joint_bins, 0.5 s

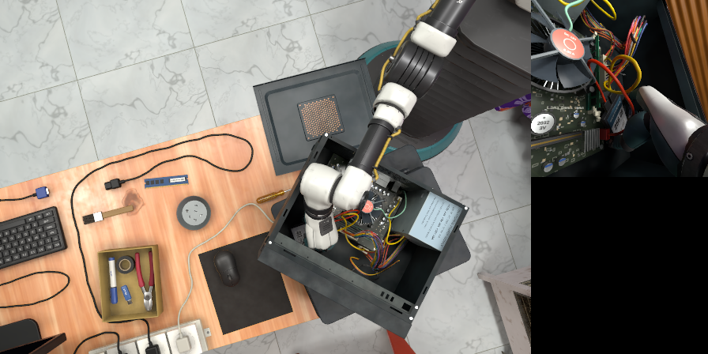R joints 54 0 48 23 -67 -64, 705 -183 214, 27 -18 -95, 56 83 1, 42, tips 15 10 124, 15 90 125, 6 44 66, -10 41 59, -21 40 53. Torso joints 425. Camera 694 -323 1256, -5 -3 -100, -48 87 0

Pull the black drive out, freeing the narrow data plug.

104 116 170 95 138 132 71 128 128 128 128 128 128 128 128 127 128 128 127 128 129 127 128
